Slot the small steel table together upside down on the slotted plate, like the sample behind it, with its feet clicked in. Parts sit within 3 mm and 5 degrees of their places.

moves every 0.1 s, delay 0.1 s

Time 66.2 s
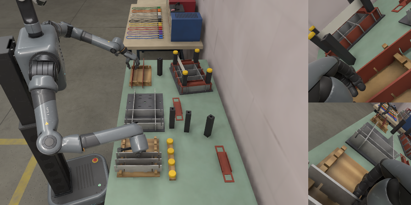C540 R480749441500600501500499600003t517537624i524556625m506556625r487557621e400680400 L458744639499600499400499500029t517476624i526430625m506430625r485430621e351662630

Rt501510496i500494497m500498498r501494500
Rt502521491i499490495m500496497r500497499
Rt504528487i499486493m500494496r500495498
Rt504526488i499487494r500494497
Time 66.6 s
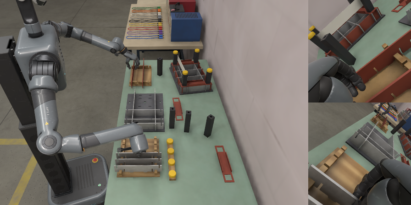C540 R480749441500600501500499600000t516539623i524554624m506554624r487554622e400680400 L458744639499600499400499500029t517476624i526430625m506430625r485430621e351662630

Rt504525489i499486494r500494498
R500498500
R500492500
R500483500
R500474500
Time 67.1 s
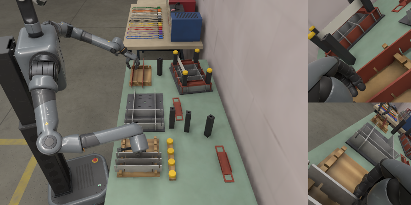C540 R480748441499600501499499600000t517539623i524554624m506554624r487554622e400680399 L458744639499600499400499500029t517476624i526430625m506430625r485430621e351662630

R500468502
R500465512
R501467524500499501500
R502479539
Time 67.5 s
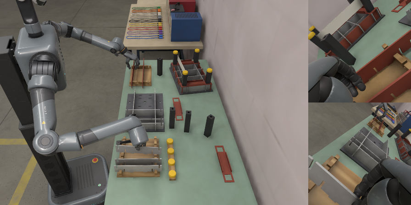C540 R480736443500600501500499600000t517539623i524554625m506554624r487552621e399676397 L458744639499600499400499500029t517476624i526430625m506430625r485430621e351662630

R502491550
R502496554501499500500
R502496555
R502497555
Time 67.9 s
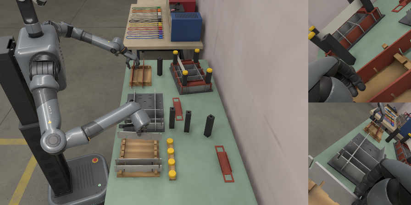C540 R481730462499600501498499600000t517539623i524554625m506554624r487552621e405679400 L458744639499600499400499500029t517476624i526430625m506430625r485430621e351662630

R501497554
R501496554501499500500
R502496554i499485493m500495498r500495498
R502498554501499500500e521514530
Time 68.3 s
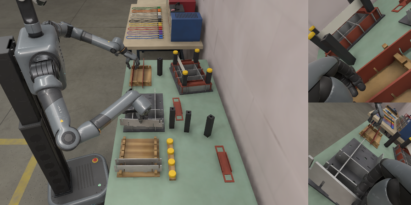C540 R482729486498600501497499600000t517539623i524554625m506554624r487552621e415684408 L458744639499600499400499500029t517476624i526430625m506430625r485430621e351662630

R502499554
R501498554
R501498553501499499500
R501499554
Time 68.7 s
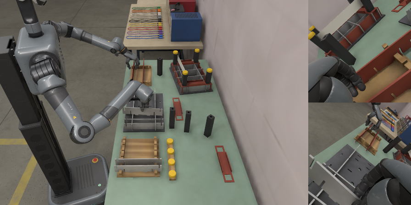C540 R483729510498600501496499600000t517539623i524554625m506553624r487551621e425689422 L458744639499600499400499500029t517476624i526430625m506430625r485430621e351662630

R502499554501499500500
R502498554
R501499553
R500501546
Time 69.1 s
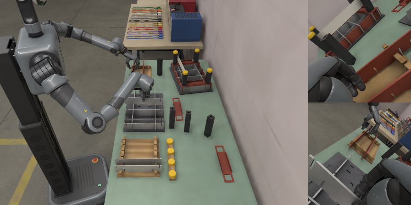C540 R483729533498600502494498600000t517539623i524554625m506553624r487551621e434690438 L458744639499600499400499500029t517476624i526430625m506430625r485430621e351662630

R500504537501499500500
R500509522
R500512510
R500509502
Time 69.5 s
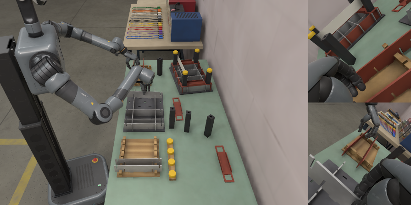C540 R483731549498600502493498600000t517539623i524555625m506553624r487551621e438690451 L458744639499600499400499500029t517476624i526430625m506430625r485430621e351662630

hold
R500499499
hold
hold
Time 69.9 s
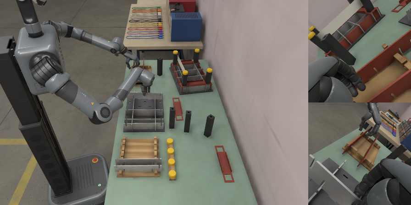C540 R483734550498600502493498600000t517539623i524555625m506553624r487551621e437690452 L458744639499600499400499500029t517476624i526430625m506430625r485430621e351662630

Rm500496498r500495497
R500501499501499499500
R500505498502495499500
R499506498502494499500
R500504499
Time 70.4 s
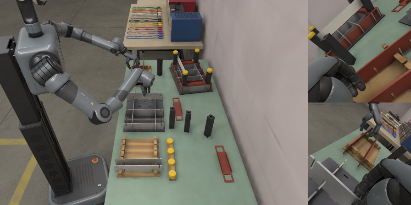C540 R483735550499600503491497600000t517539623i524555625m506553624r487551621e437690452 L458744639499600499400499500029t517476624i526430625m506430625r485430621e352662630

R499504500
R499506500
R499508500
R500510500
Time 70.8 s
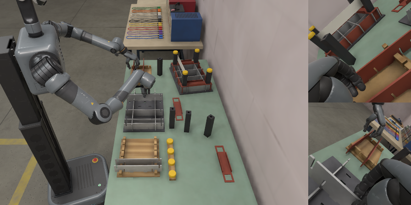C540 R483738550499600504487496599000t517539623i524555625m506553624r487551621e437691452 L458744639499600499400499500029t517476624i526430625m506430625r485430621e352662630

R500511500
R500511499
R499508500
R499504500
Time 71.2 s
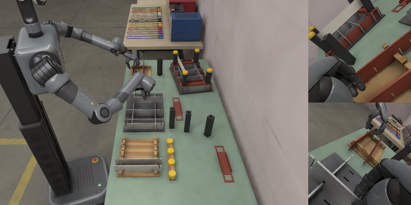C540 R483743550499600504487496599000t517539623i524555625m506553624r487551621e436691453 L458744639499600499400499500029t517476624i526430625m506430625r485430621e351662630

R500502500
R500501499
R499502499
R499504500
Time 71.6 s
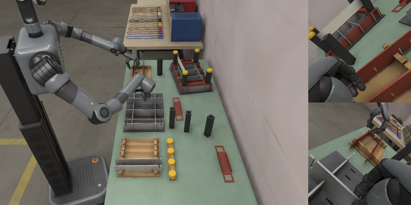C540 R483745550499600504487496599000t517539623i524555625m506553624r487551621e436692453 L458744639499600499400499500029t517476624i526430625m506430625r485430621e351662630

R500506500
R500507500
R500507500
R499506500
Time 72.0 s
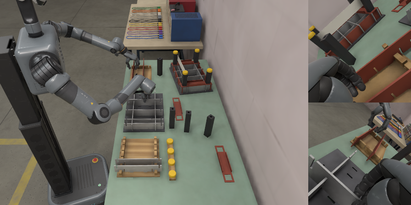C540 R483747550499600504487496599000t517539623i524555625m506553624r487551621e435692454 L458744639499600499400499500029t517476624i526430625m506430625r485430621e351662630

R499504500
R500503500m500497499r500496498
R500501500
hold
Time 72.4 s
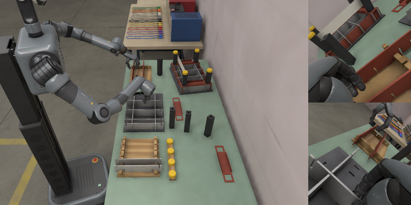C540 R483750550499600504487496599000t517539623i524554625m506553624r487551621e435692455 L458744639499600499400499500029t517476624i526430625m506430625r485430621e352662630

hold
Rt501513495i499492497m500498499r500498499
Rt499500500i500499500m500499500r500499500
Rt500499500i500501500m500501500r500501500
Rt500499500i500502500m500502500r500502500
R500500500t500499500i500502500m500503500r500503500
R500499500t500498500i500503500m500503500r500503500
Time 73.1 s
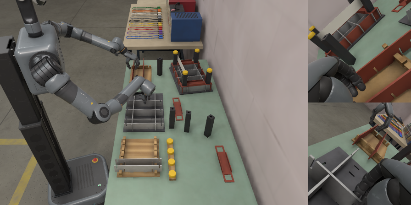C540 R483750550499600504487496599002t517537624i524556625m506554624r487552621e435692455 L458744639499600499400499500029t517476624i526430625m506430625r485430621e352662630

R500496500t500491500i501508500m500509500r499508499
R500491499t500487500i501512500m500513500r499514500
R500481498t500490500
R500474493r499509501
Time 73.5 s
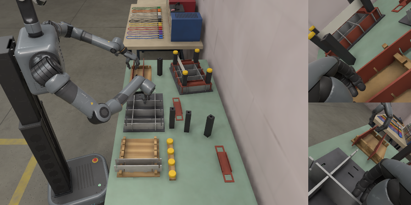C540 R483748550499600504487496599019t517529624i525564625m506564624r486561620e435692454 L458744639499600499400499500029t517476624i526430625m506430625r485430621e351662630

R499477477500501500500m500502500
R498486458r500502500
R498493447499501500500
R498497444499502500500
